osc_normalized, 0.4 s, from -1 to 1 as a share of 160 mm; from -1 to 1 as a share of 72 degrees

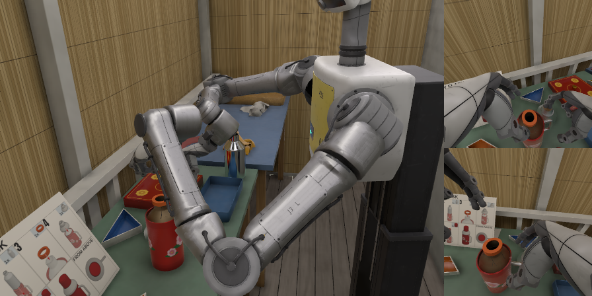R 535 -48 234, 21 45 -87, 90 -43 0, 72, tips 11 7 134, 25 95 135, 6 95 136, -11 43 71. L 566 43 333, -8 -41 -91, -99 17 1, 74, tips 11 -6 134, 25 -96 135, 6 -96 135, -10 -44 72. Base. Camera 366 926 773, 3 -92 -39, -100 -1 -4

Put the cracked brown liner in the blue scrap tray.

[-0.203, 0.179, 0.122, 0.086, -0.055, -0.200, -0.39, 0.000, 0.000, 0.000, 0.000, 0.000, 0.000, 0.000, 0.000, 0.000, 0.000, 0.000, 0.000, 0.087, -0.147, -0.353, 0.182, -0.052, -0.154, -0.43, 0.000, 0.000, 0.000, 0.000, 0.000, 0.000, 0.000, 0.000, 0.000, 0.000, 0.000, 0.000, 0.000, 0.000, 0.000]
